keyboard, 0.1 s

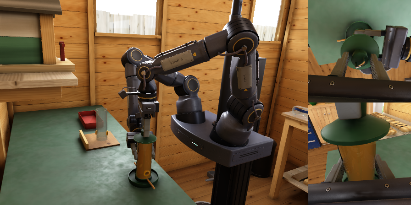R -16 444 807, 23 25 -94, -97 0 -23, 57. L -17 344 809, 0 100 0, -18 0 98, 43. Base. Camera 550, 1 28 96, 100 -5 0

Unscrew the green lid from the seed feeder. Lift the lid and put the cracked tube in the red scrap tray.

R> x5 L> x40
